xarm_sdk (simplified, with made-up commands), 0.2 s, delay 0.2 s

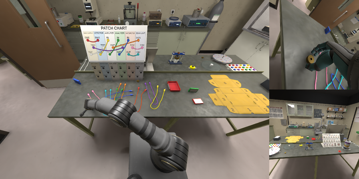R 383 521 19, 4 3 -100, 75 66 5, 40, tips 13 13 104, 20 66 106, 5 65 105. Base. Head 0 50. Camera 16 160 687, 64 0 -77, 0 -100 0
arm.set_servo_cartesian([383.3, 521.4, 19.3, 177.2, -0.1, 131.3])
arm.set_gripper_position(423)
arm.move_thumb(12.5, 12.7, 104.4)
arm.move_index(20.4, 65.6, 105.5)
arm.move_middle(5.1, 65.3, 105.4)
base.move(0.0, 0.0, 0.0)
head.move(0.1, 50.0)

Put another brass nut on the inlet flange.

arm.set_servo_cartesian([383.5, 520.8, 16.3, 177.2, -0.1, 131.3])
arm.set_gripper_position(345)
arm.move_thumb(12.6, 18.7, 104.4)
arm.move_index(20.4, 61.1, 105.5)
arm.move_middle(5.1, 61.3, 105.4)
base.move(0.0, 0.1, 0.0)
